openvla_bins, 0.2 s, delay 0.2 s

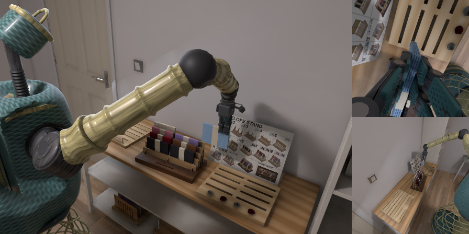R 245 64 1335, -2 89 45, -54 37 -76, 12. Base. Camera 1744, 3 -89 -45

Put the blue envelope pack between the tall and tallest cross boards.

104 101 136 129 125 127 0 128 128 128
